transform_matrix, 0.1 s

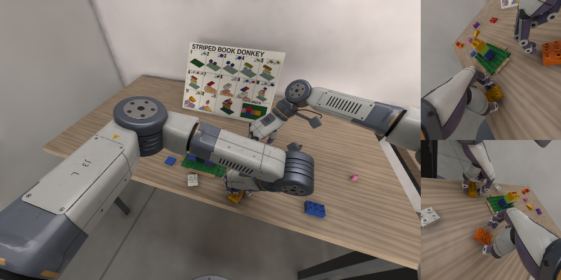R 528 -191 792, 0 0 -100, -28 96 0, 48, tips 15 15 124, 23 78 125, 6 78 125, -10 40 66, -21 39 60. L 387 -103 768, 0 0 -100, -60 -80 0, 31, tips 15 -23 125, 24 -69 125, 6 -70 125, -10 -40 66, -22 -39 60. Base. Head -2 46. Camera 131 -3 1250, 70 -2 -71, -3 -100 0
right matrix: -0.959 -0.282 -0.003 0.528 -0.282 0.959 0.002 -0.191 0.002 0.003 -1.000 0.792; gripper: 0.048; thumb: 0.015 0.015 0.124; index: 0.023 0.078 0.125; middle: 0.006 0.078 0.125; ring: -0.010 0.040 0.066; little: -0.021 0.039 0.060
left matrix: 0.802 -0.597 0.001 0.387 -0.597 -0.802 0.000 -0.103 0.001 -0.001 -1.000 0.768; gripper: 0.031; thumb: 0.015 -0.023 0.125; index: 0.024 -0.069 0.125; middle: 0.006 -0.070 0.125; ring: -0.010 -0.040 0.066; little: -0.022 -0.039 0.060
base: 0.000 0.000 0.000
head: -0.034 0.796

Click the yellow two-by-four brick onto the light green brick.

right matrix: -0.960 -0.282 -0.002 0.528 -0.282 0.960 0.002 -0.191 0.001 0.003 -1.000 0.792
left matrix: 0.802 -0.597 0.001 0.386 -0.597 -0.802 0.000 -0.102 0.001 0.000 -1.000 0.768; gripper: 0.014; thumb: 0.015 -0.026 0.124; index: 0.024 -0.065 0.125; middle: 0.006 -0.066 0.126; little: -0.022 -0.039 0.059
